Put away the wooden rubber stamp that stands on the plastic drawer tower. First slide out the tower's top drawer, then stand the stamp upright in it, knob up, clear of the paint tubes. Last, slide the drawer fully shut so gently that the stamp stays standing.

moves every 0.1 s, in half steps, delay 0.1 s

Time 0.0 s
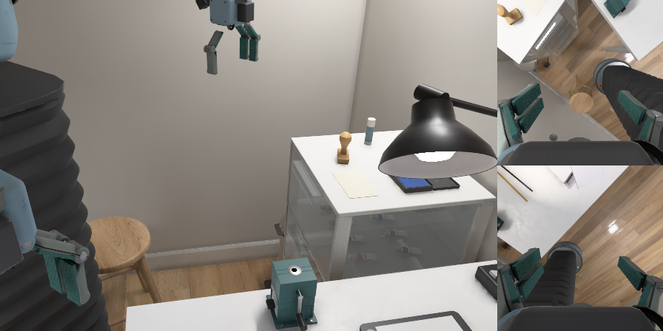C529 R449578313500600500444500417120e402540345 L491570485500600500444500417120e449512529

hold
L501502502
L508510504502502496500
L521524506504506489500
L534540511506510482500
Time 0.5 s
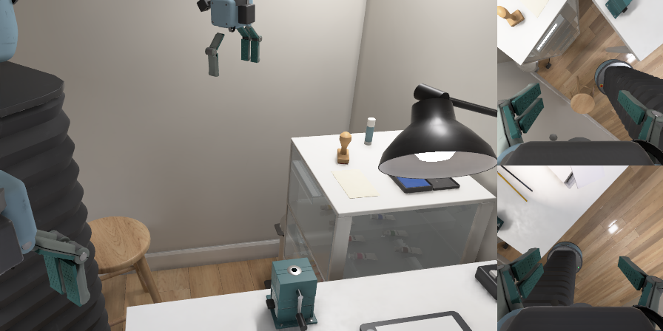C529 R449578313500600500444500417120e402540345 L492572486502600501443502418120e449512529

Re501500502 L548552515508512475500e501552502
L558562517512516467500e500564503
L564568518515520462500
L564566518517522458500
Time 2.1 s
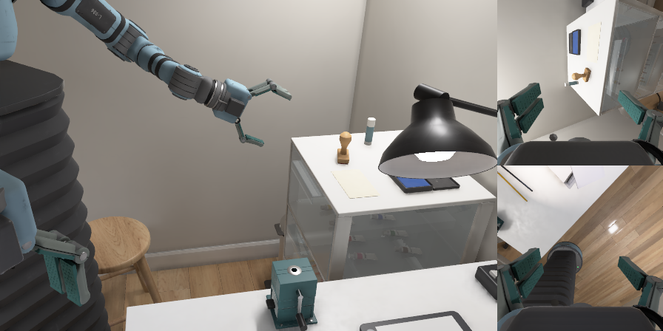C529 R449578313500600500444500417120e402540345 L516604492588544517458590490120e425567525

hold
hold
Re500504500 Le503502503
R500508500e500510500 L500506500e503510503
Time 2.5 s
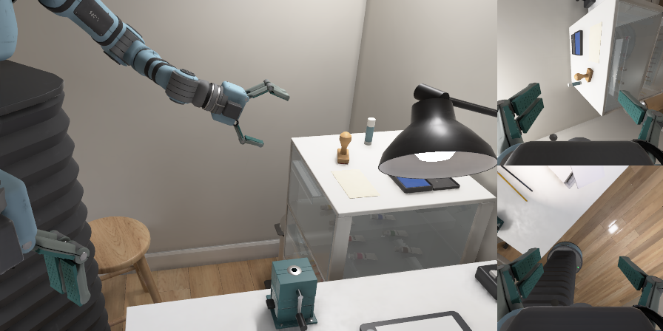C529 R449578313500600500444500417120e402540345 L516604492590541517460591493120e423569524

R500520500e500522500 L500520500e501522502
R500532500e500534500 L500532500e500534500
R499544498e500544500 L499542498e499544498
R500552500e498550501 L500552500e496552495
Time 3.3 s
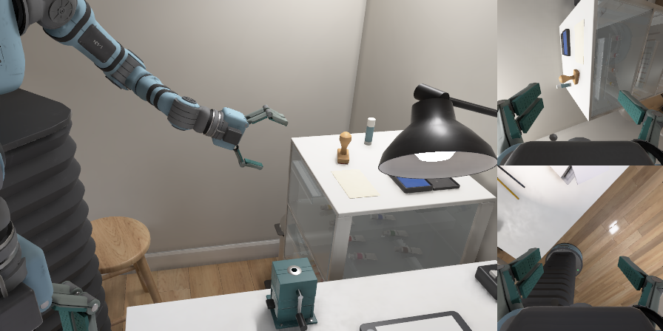C529 R449595313500600500444500417120e402555345 L516621492590541517460591492120e422584523

R500538500e500538500 L497538500e500540500
R499538498e500538500 L497538500e500540500
R499536498e500538500 L500536500e501538502
R500538500e500540500 L500538500e503538500
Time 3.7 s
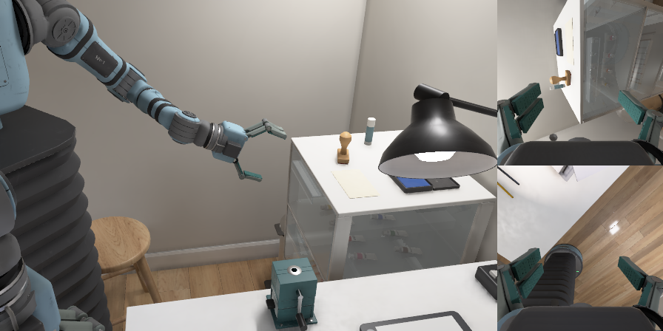C529 R449604313500600500444500417120e402563345 L516630492590541517460591492120e422593523

R500538500e500540500 L500538500e503538500
R500536500e500538500 L500536500e501538502
R500532500e502536499 L500532500e505534503
R500520500e502526499 L500520500e508524507
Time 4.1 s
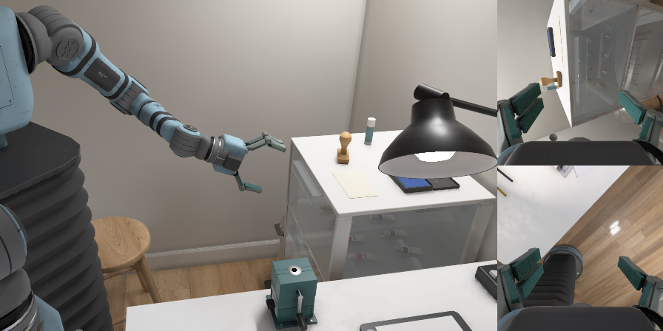C529 R449612313500600500444500417120e402572345 L516638492590541517460591492120e422602523

L500508500
hold
hold
R498504501
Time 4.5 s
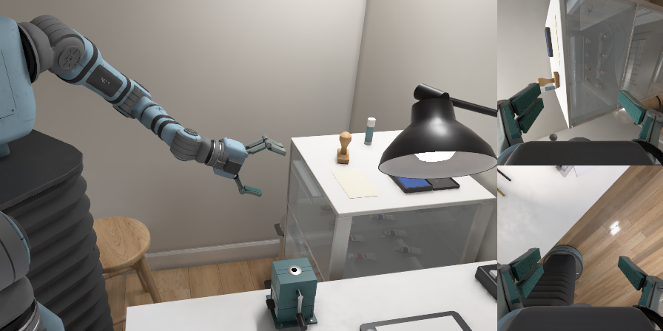C529 R449614313500600500444500417120e402575345 L516640492590541517460591492120e423605524

hold
L501502502500500500460
L510506502501500494460
L521512504501500486460
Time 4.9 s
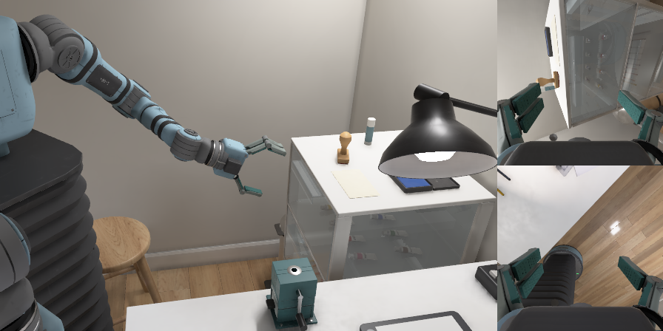C529 R449614313500600500444500417120e402576345 L516640492590541517460591492119e423605524

L532520508504498479460
L542524507505500475460
L549526507505502475475
L552524507504500479500
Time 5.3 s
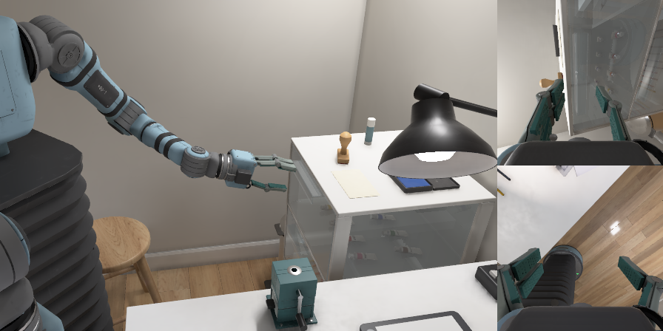C529 R449614313500600500444500417120e402576345 L525644494595524519476597495047e421613516

L543516506
L529508504502500499460
L515502503500502500460
L505500503498500501462
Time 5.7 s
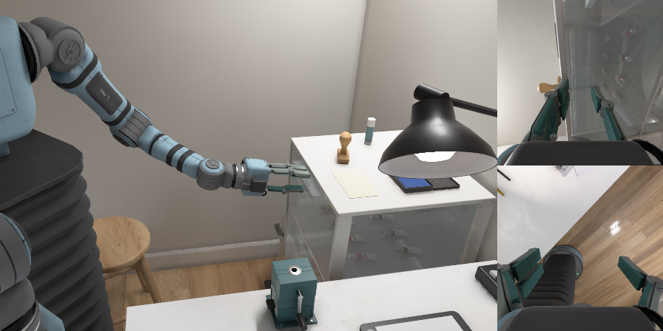C529 R449614313500600500444500417120e402576345 L534647495597517519483599497030e426617507

L501500502
hold
R500500500
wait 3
L490500500
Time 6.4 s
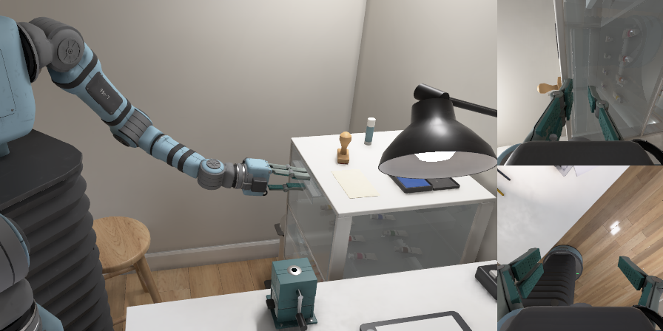C529 R449614313500600500444500417120e402576345 L534647495597517518483599497025e427617507

L475498497
L457498494
L440498489
L426498488
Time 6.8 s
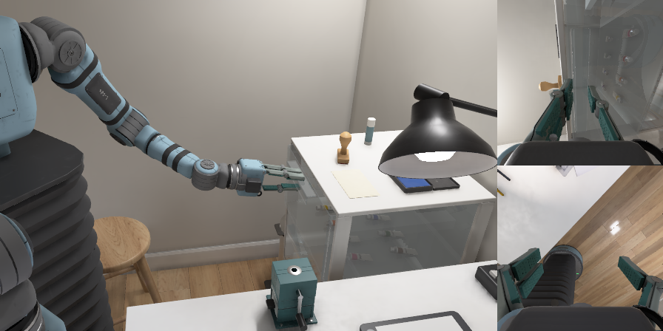C529 R449614313500600500444500417120e402576345 L529647494597517519483599497025e422617509

L416498486
L412498484
L411498485
L409498483
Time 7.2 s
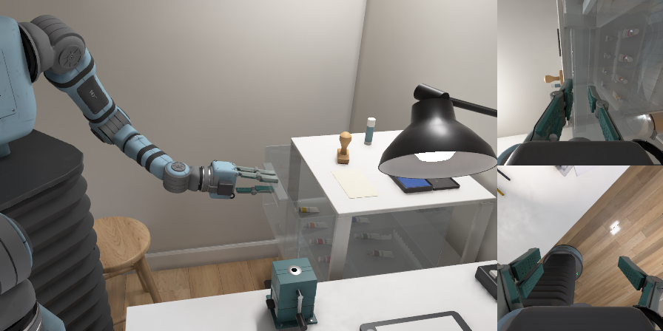C529 R449614313500600500444500417120e402576345 L511647490597517519483599497025e409618513

L408498485
L409498483
L408498485
L412498484
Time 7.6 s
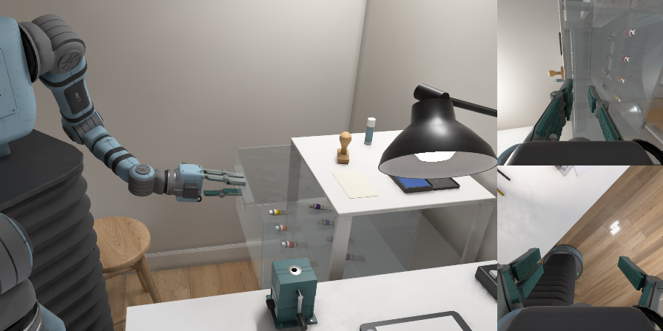C529 R449614313500600500444500417120e402576345 L491647487597516519484599497025e391618512

L419496486500500503500
L432496489
L443496490
L461496493
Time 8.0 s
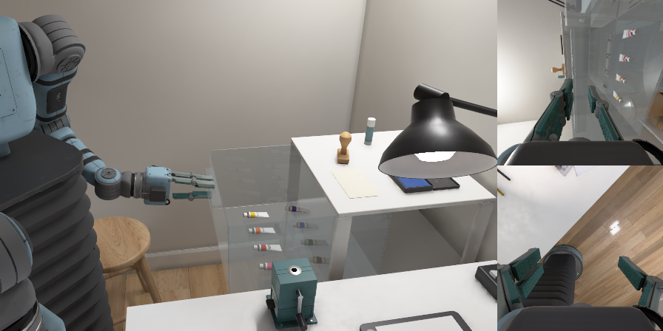C529 R449614313500600500444500417120e402576345 L473647483597516519485599497025e373615506

L473496496
L486496499
hold
hold
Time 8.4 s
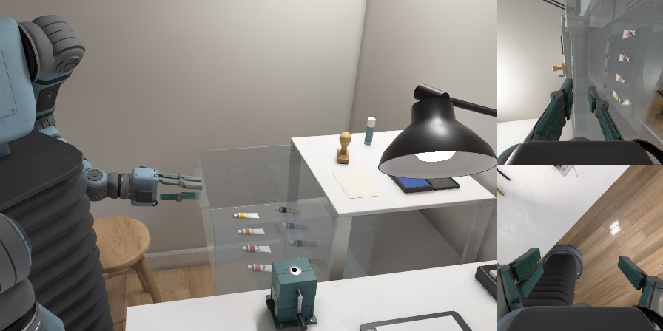C529 R449614313500600500444500417120e402576345 L467647482597516519485599497025e367613503

L497496500500500503520
hold
hold
hold
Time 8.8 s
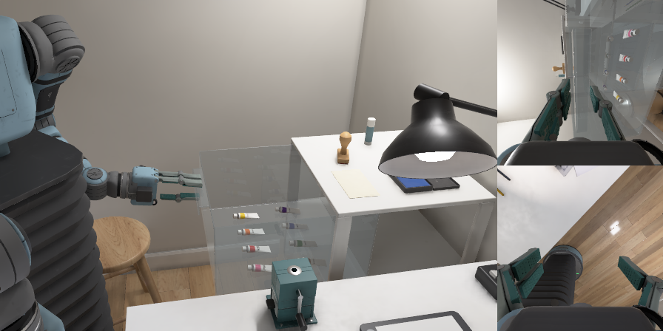C529 R449614313500600500444500417120e402576345 L467647482597516519484599497041e366613504

L492502499
L479502496
L468490495498498501500
L464468493494496499500
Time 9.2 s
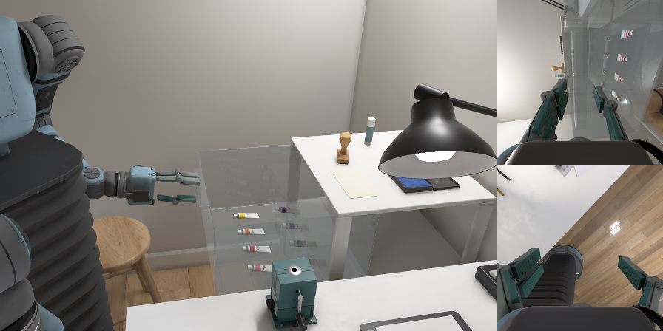C529 R449614313500600500444500417120e402576345 L464647482597517519483599497045e364612502

L475444495487492497500
L498424501481486495500
L521424506475482495517
L536442509471480493500
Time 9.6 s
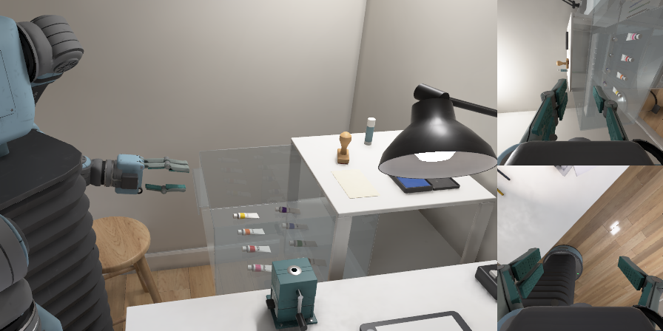C529 R449614313500600500444500417120e402576345 L460635481595519524484598487045e356608497

L547462511469480494500
L556478512471480496500
L564488512471480496500
L574490515470480498500
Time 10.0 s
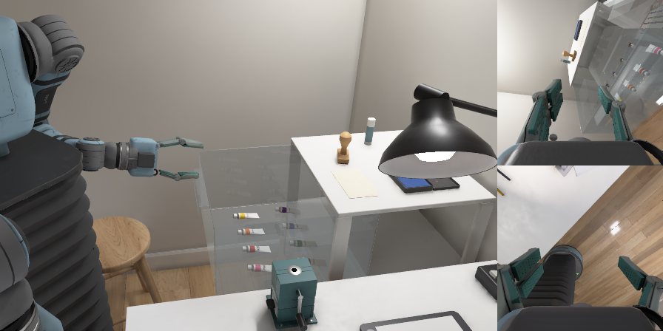C529 R449614313500600500444500417120e402576345 L469627483592522533491592463062e368616499

L581492517468480502500
L589492518468480505500
L593488520469480507500
L594486521471482508500
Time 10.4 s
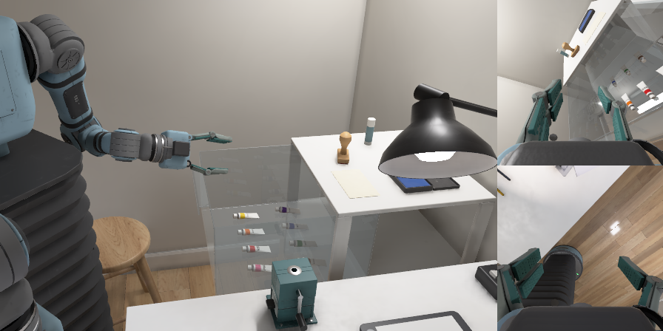C529 R449614313500600500444500417120e402576345 L487625487587531539497581441062e399621509

L591484524471482508500
L584482524471482508500
L579482524468482508500
L573482523468482508500
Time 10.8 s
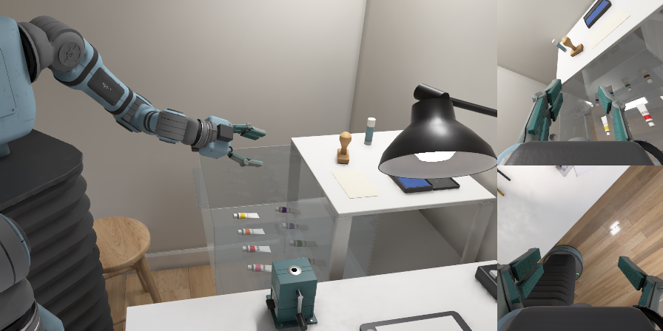C529 R449614313500600500444500417120e402576345 L507623492579545542503566425062e429609517

L570480523469482507500
L566482524468482505500
L563482524467482504500
L560482523468484502500
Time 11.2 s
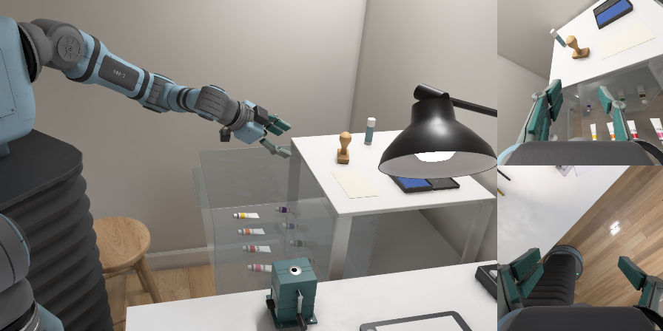C529 R449614313500600500444500417120e402576345 L521620496571557541510549413062e444597518

L564482525468484502500
L567484526468482502500
L567484523470482504500
L569484524470484504500
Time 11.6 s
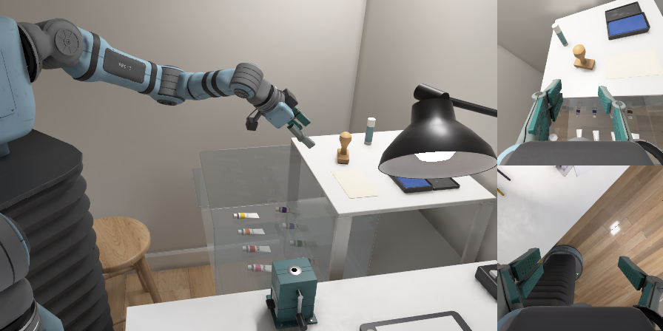C529 R449614313500600500444500417120e402576345 L537617503563570534523525406062e452592514

L564484522473484501500
L556486519477484500500
L541490513483488498500
L526492507490494498500
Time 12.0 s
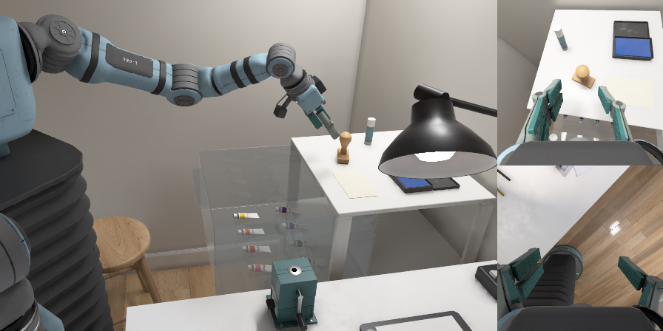C529 R449614313500600500444500417120e402576345 L552614508555580524534506406062e463586502

L514494504496496498500
L507496502
L504496502500498497500
hold
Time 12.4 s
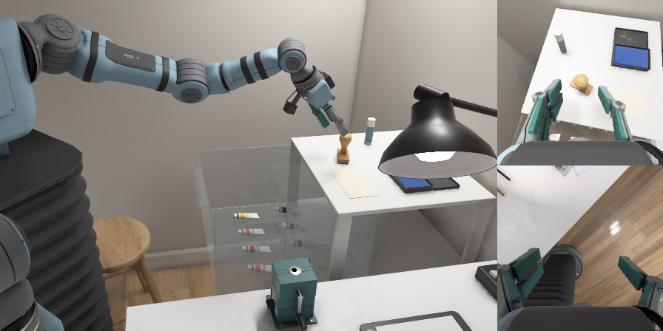C529 R449614313500600500444500417120e402576345 L556613509555581522537501407062e466583498

hold
hold
L507510502
L518522506
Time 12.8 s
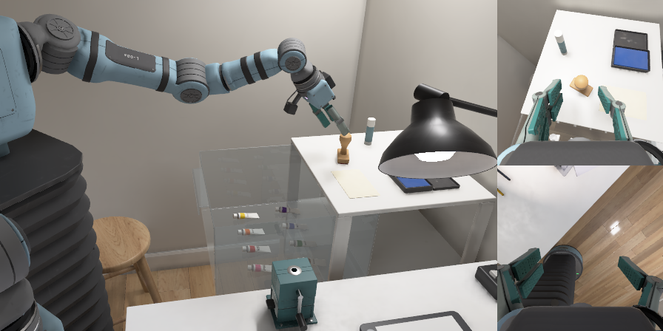C529 R449614313500600500444500417120e402576345 L556613509555580522537500407062e466583498

L528530509
L530536509
L525532505
L517522505500500497460
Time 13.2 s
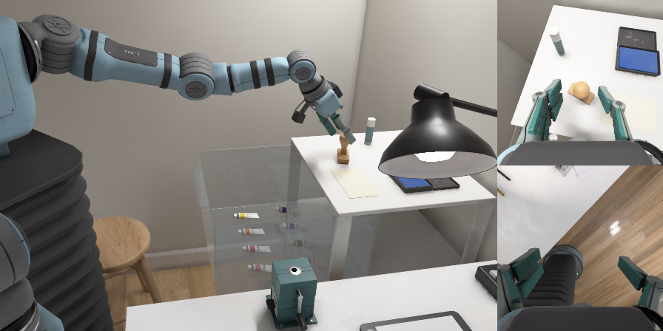C529 R449614313500600500444500417120e402576345 L562621511555581522537500407062e470579492

L510512502502500499460
L506504501502500499460
L502500499500500500460e508474491
L500500500500500500469
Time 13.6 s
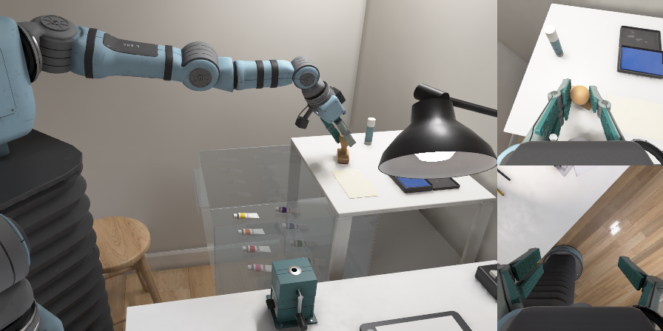C529 R449614313500600500444500417120e402576345 L564623511555580522537500407030e473571488

hold
hold
hold
hold
L496484501
